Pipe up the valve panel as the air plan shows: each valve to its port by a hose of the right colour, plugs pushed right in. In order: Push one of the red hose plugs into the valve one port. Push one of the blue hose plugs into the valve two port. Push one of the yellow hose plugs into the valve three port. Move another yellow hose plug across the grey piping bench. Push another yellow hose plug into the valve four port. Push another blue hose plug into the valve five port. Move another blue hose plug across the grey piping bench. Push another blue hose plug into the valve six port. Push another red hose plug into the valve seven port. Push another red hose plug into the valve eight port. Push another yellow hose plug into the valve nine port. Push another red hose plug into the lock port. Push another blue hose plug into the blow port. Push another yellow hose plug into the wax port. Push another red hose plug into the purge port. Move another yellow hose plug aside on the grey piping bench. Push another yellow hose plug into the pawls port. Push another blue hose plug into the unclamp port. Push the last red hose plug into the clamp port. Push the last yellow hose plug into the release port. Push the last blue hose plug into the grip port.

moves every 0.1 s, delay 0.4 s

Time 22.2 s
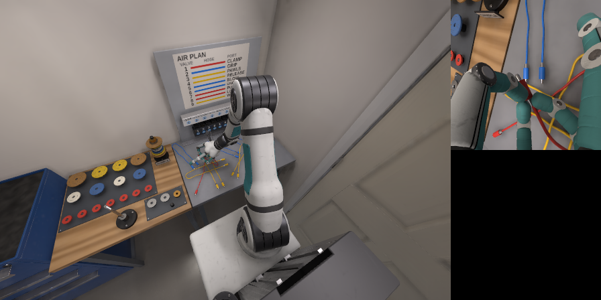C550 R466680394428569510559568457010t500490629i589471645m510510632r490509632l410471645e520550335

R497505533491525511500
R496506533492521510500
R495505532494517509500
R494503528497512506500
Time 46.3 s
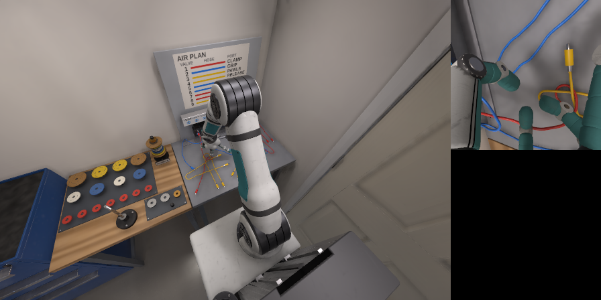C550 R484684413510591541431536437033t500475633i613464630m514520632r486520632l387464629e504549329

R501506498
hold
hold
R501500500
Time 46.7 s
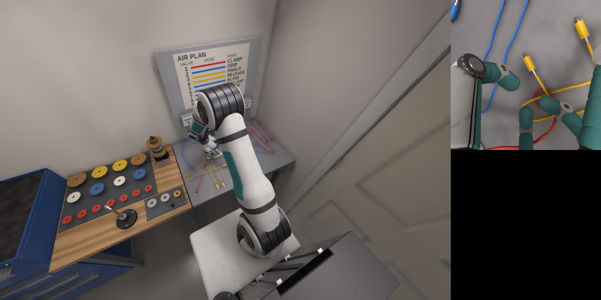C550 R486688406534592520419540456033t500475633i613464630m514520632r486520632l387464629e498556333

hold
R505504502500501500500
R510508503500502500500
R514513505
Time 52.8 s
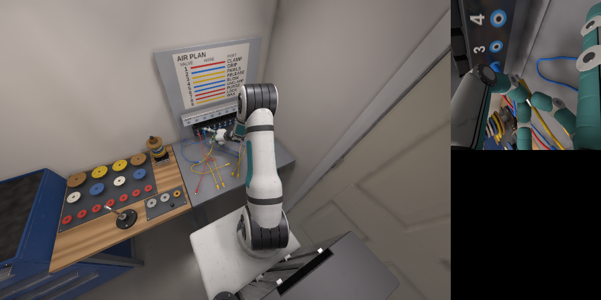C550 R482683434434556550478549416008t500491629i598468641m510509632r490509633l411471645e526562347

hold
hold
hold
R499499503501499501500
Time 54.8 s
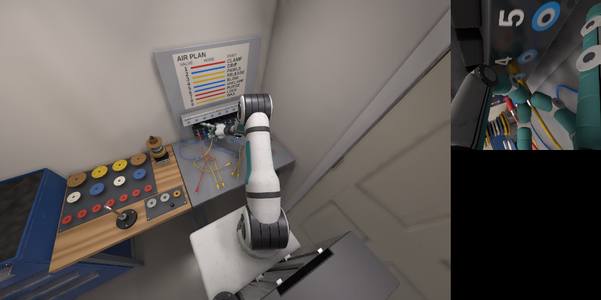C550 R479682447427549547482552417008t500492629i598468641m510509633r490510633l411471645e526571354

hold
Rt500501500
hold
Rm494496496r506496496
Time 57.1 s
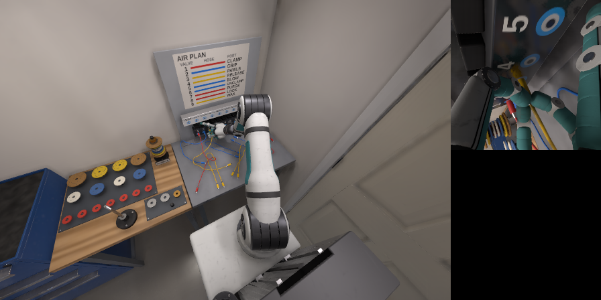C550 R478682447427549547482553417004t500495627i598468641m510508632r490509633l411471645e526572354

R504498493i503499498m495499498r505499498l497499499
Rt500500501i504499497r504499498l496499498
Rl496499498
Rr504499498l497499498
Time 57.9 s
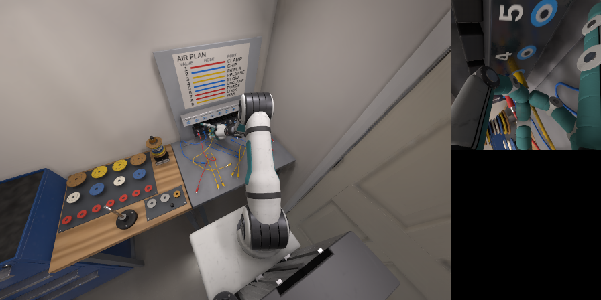C550 R480682445427549548481553417003t500493631i599468641m508506633r492506633l406469643e527570352

R502499497i504498497l499500499
R503499496t500496501m498503499r502503499l495499497
R505498494t500489502i510497492m503509500r497509500l489496492
R507496490t500484502i507498494m506513500r494513500l488496491
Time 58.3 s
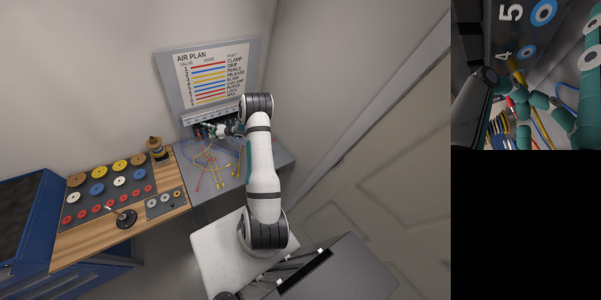C550 R480682445427549548482553417003t500493631i600468640m508506633r492506633l404469642e527570352

R508494488m506512500r494512500l489496491
R509493486t500493500i505498495m504507500r496507500l492497494
R510492482499501500500
R507489475495507497500
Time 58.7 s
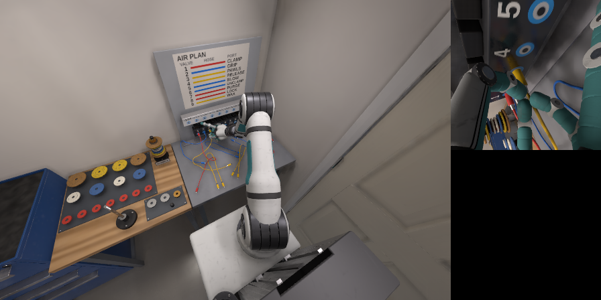C550 R481681443427549548481553417018t500482633i608465634m510513632r490513633l395466635e528569352

R502487470491513494500
R491487469487519492500
R482490471484524490500
R477494474483527489500
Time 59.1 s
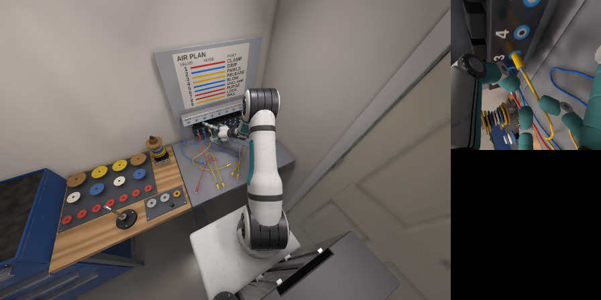C550 R485678435430552549478550416033t500476633i612463629m514520632r486520633l388463630e528561346

R479497477484527490500
R486498484489519493500
R493499491494511496500
R497500496497508497500
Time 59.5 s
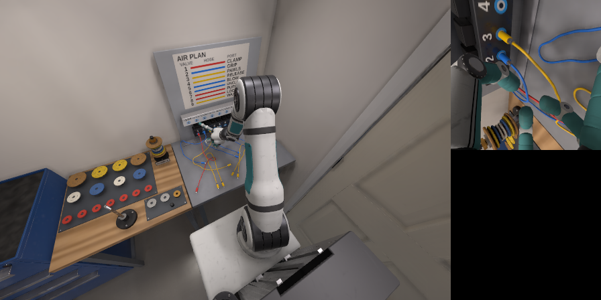C550 R480674424453569555458538417033t500476633i613463629m514520632r486520633l388463630e521549334

R497500495497507498500
R496501493496506498500
R496501493496506498500
R497500495497507498500
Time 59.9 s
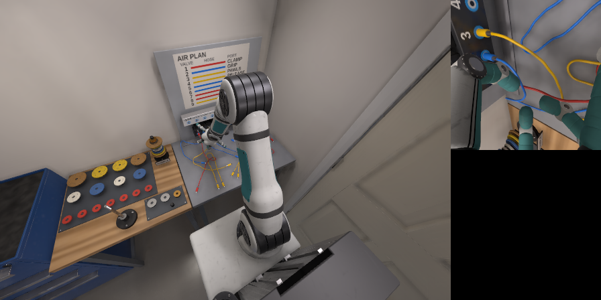C550 R475674418475581554440530426033t500476633i613463629m514520632r486520633l388463630e512544325

R497499496498507498500
R495500493497510497500
R490503487494520494500
R486506482491530492500
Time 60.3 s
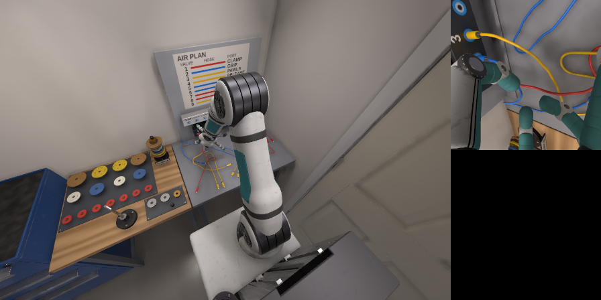C550 R473675416482584551433528431033t500476633i613463629m514520632r486520633l388463630e510544324

R484507480489533491500
R485509479488534492500
R485511479487534492500
R485514480486532492500
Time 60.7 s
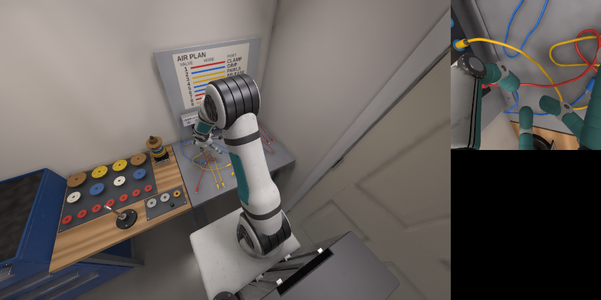C550 R470676412499588547420528446033t500476633i613463629m514520632r486520633l388463630e505544323

R486517481486528493500
R489518483488522494500
R494516489492514496500
R498512495496507498500
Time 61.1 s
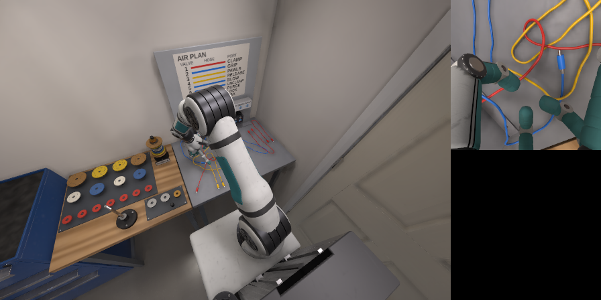C550 R464681402529593522406533487033t500476633i613463629m514520632r486520633l388463630e493553327

R500506499
R501501500
hold
hold
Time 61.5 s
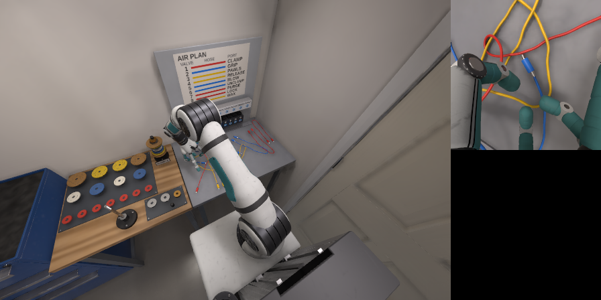C550 R460689396540592497409540509033t500476633i613463629m514520632r486520633l388463630e484567335

hold
hold
R502499500
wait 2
R507499498499500500500
R515498497499498499500
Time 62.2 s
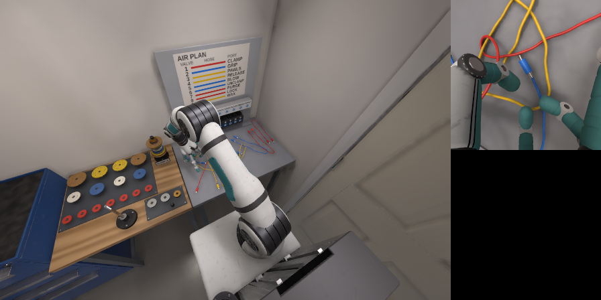C550 R460689396540592497409540509033t500476633i613463629m514520632r486520633l388463630e484567335

R525497495500494499500
R534496492500489499500
R542495490501483499500
R547495489501478500500
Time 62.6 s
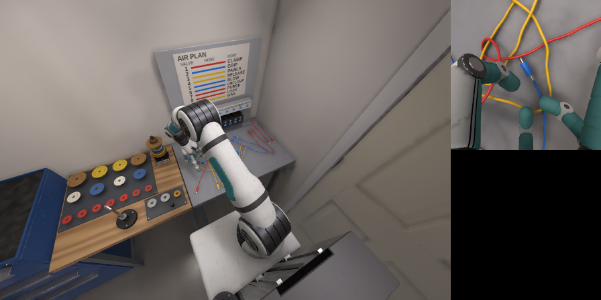C550 R462689395540592496409540508033t500476633i613463629m514520632r486520633l388463630e484567335

R549494489501476500500
R548494490500477501500
R545496490499483501500
R540498491499489500500
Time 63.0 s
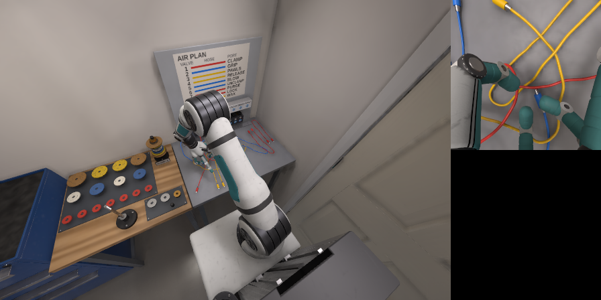C550 R477688392541591505410541489033t500476633i613463629m514520632r486520633l388463630e490558332

R525504494499494500500
R511509497
R504507499
hold
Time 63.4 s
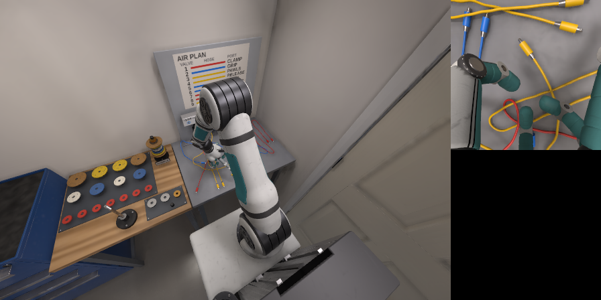C550 R499686387536592517417540461033t500476633i613463629m514520632r486520633l388463630e504546324

hold
hold
R505503501
R509509503
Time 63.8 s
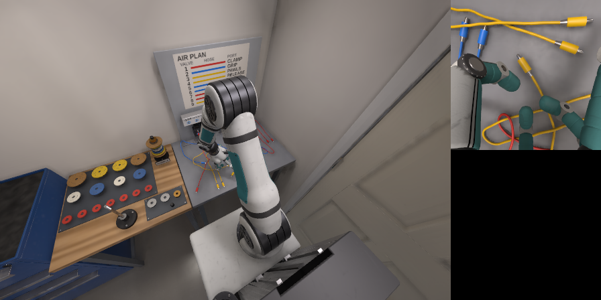C550 R502689386536592517418540459033t500476633i613463629m514520632r486520633l388463630e505546325

R514513504
R517515504501499500500
R515515503
R511513502500499500500
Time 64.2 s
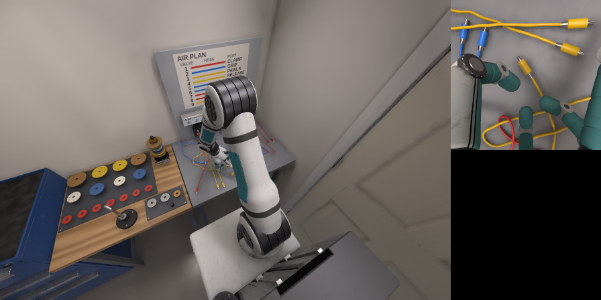C550 R503691387536592517418540459033t500476633i613463629m514520632r486520633l388463630e505547327

R506510501
R503509500
R501506500
R501504499
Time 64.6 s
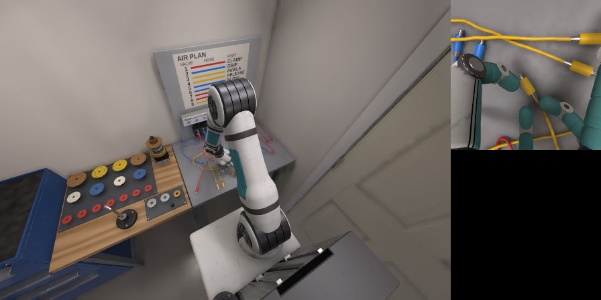C550 R509698389536592518418540458033t500476633i613463629m514520632r486520633l388463630e506551332

hold
hold
hold
Rm500500501
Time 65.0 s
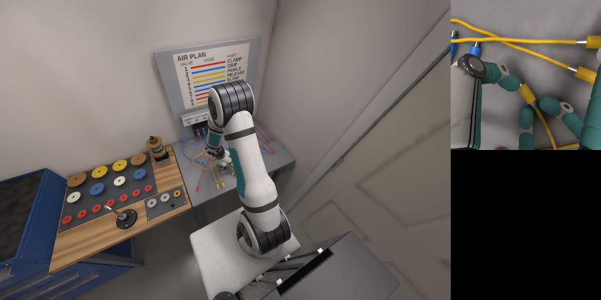C550 R510701389536592518418540458033t500476633i613463629m514520632r486520632l388463630e505553334

Rt500504500m498498500r502498500
Rt500508500m496495500r504495500
Rt500510500m495493500r506492500
Rm494492500r507491500
Rt500502499i498501502m499498499r501498499l500500499
R501499500t500501498i494502505m499499498r501500498l503501502
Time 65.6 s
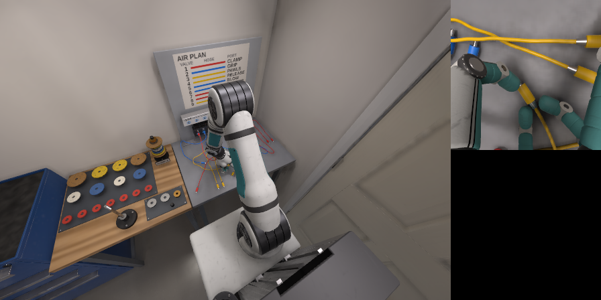C550 R510701389535592518418540458030t500478633i613463629m513518632r486519632l388463630e505553334

Rr501501497l505502504
Rt500503498i494502505m497497498r503498498l504502504
Ri494502505l502501502
R501500499t500502500i494502505
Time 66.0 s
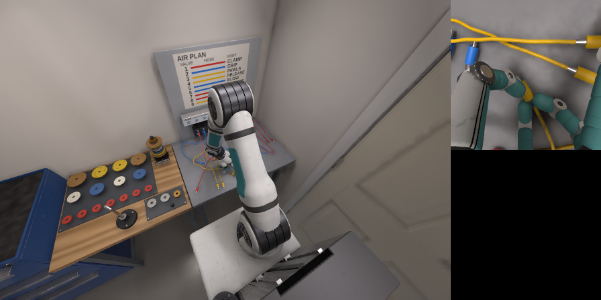C550 R510701389536592518418540458014t500486632i613463629m510512633r490512633l389464631e505553334

Ri494502504l501500501
Ri494502504
R501500500i494502504
Ri494502504
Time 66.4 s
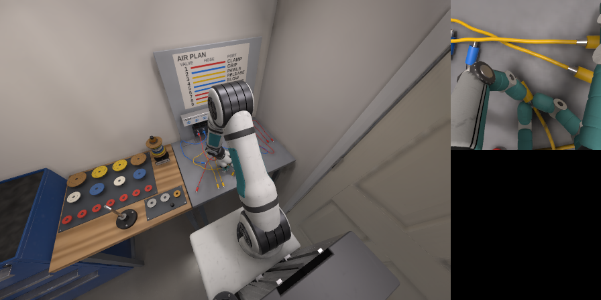C550 R510701389536592518418540458012t500488630i604466636m510511632r490511632l396466637e505553334

R501498500
R501495499
R501491499
R501489499
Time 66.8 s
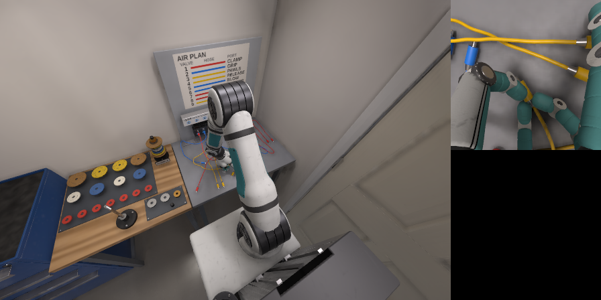C550 R510701389536592518418540458012t500489630i597468641m510511632r490511632l398467638e505553335

R501487500
R501484500
R501482500
R501481500
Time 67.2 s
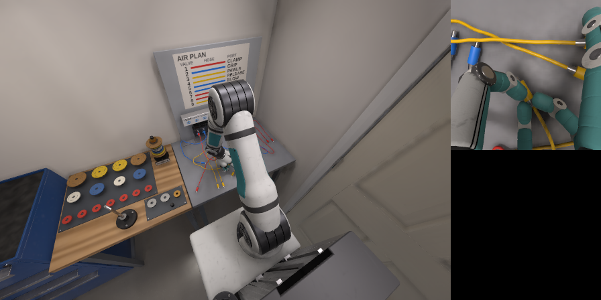C550 R510699389536592518418540458012t500489630i594469643m510511632r490511632l398467638e506551332

R501486499l501500500
R501493499
Rl502501501
Rl505502503
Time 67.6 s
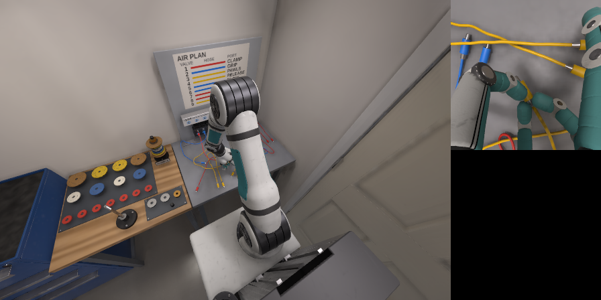C550 R510693389536592518418540458012t500489630i594469643m510511632r490511632l398467638e508548329

Rl505502503
R499499497l505502503
R496497493500502501500l504501502
R492494486501506502500
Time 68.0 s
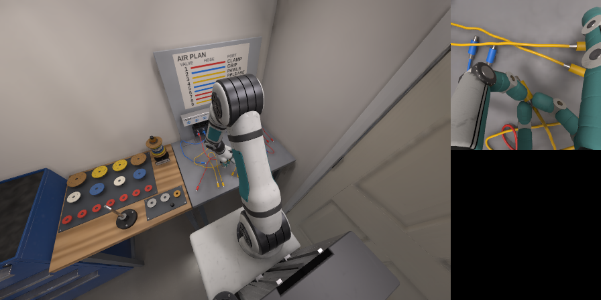C550 R510689389536592518418540458012t500489630i594469643m510511632r490511632l400467639e509546327

R486492479502511503500
R482492475502518505500
R482493474502524506500
R483495475501528506500
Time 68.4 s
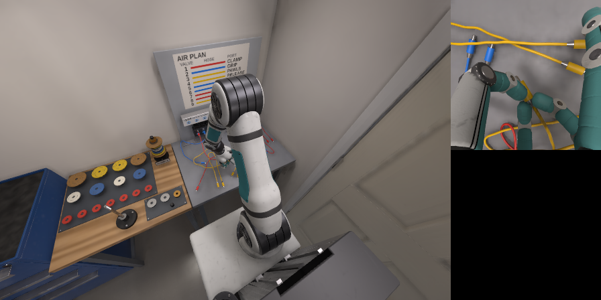C550 R508689387535592518417539461012t500489630i594469643m510511632r490511632l406469642e508545324

R483497476500530506500
R484499477500531505500
R485501478499531504500
R486503478498531504500
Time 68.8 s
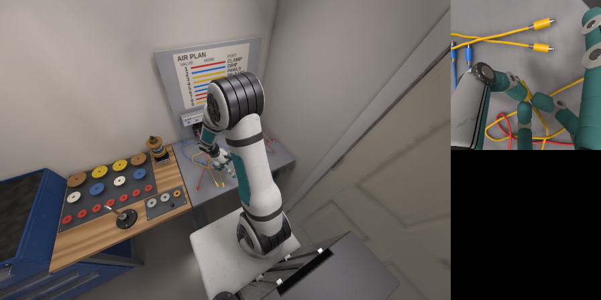C550 R500685376533594511407534489012t500489630i594469643m510511632r490511632l406469643e506542319

R485505478498532503500
R485507478497531501500
R485509478495530500500
R486510479494528500500
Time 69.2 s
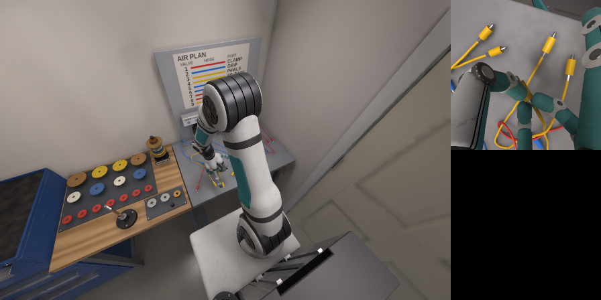C550 R493686367529596498408529528012t500489630i594469643m510511632r490511632l406469643e505542318

R486512479494524499500
R488514482494519498500
R492515486495514497500
R496514491496508498500
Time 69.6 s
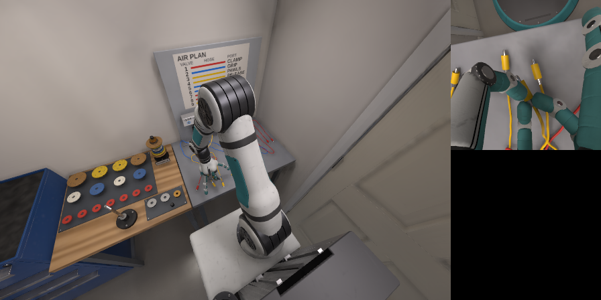C550 R485689357523596481431529566012t500489630i594469643m510511632r490511632l406469643e502544321

R498513496498504499500
R500510499499502500500
R501506499
R502503499
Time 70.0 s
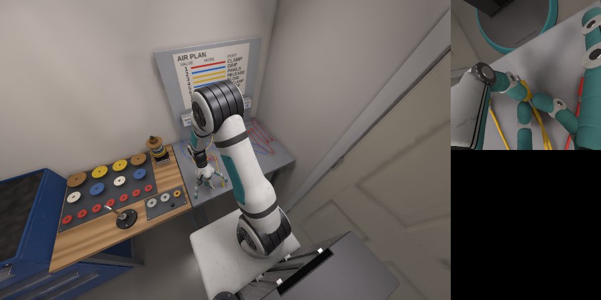C550 R480695349519593467456538581012t500489630i594469643m510511632r490511632l406469643e497550326

hold
R502501499
hold
hold
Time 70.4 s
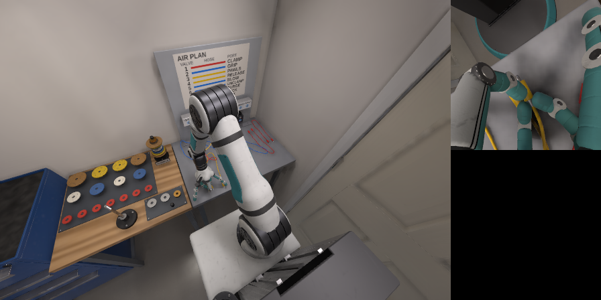C550 R479700347518592464459540582011t500489630i594469643m510511632r490510631l406469643e495553329

Rt500499500i502500499m497500499r502501500l499500499
Rt500494501i509497494m500504500r499505501l491497495
Rt500489502i513496491m503508501r497509502l487496491
Rt500489502i512496491m504508501r496510502l485495489
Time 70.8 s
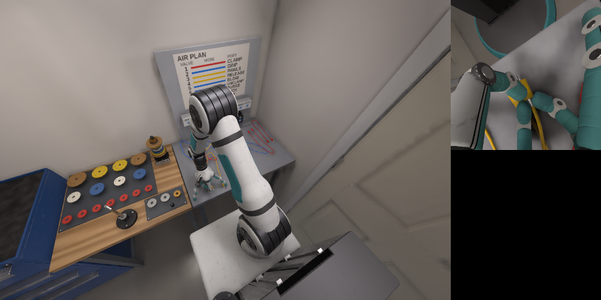C550 R479700348518592464459540582011t500489630i594469643m510511632r490510631l406469643e495553329

Ri512496491m504507500r495510503l488496491
Rm502503500r495509504
Rr494509505
hold
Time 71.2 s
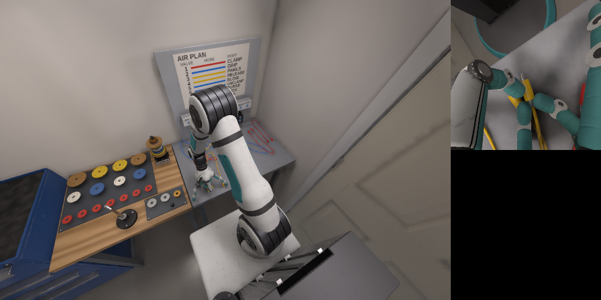C550 R479700347518592464459540582021t500480632i603467637m512516632r490513630l397466637e495553329

hold
Rr497504503
R501499500
R501497500
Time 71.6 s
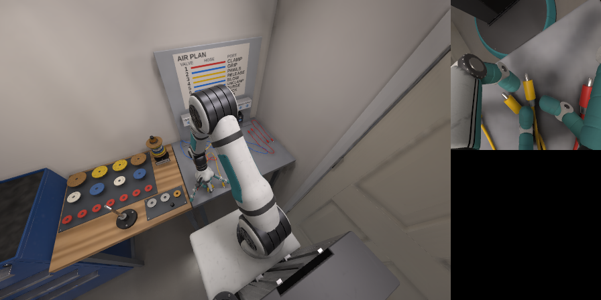C550 R479700347518592464459540582033t500476633i612464630m515520632r486520632l388464630e495553329

R502493500r498503503
R502489499
R501486499r501498499
R501483500r502496498
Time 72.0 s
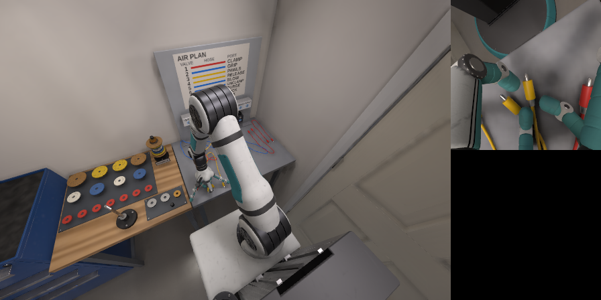C550 R479700347518592464459540582034t500476633i612464629m515520632r484522633l389464631e495553329

R501485500r502496498
Rr502498499
hold
hold
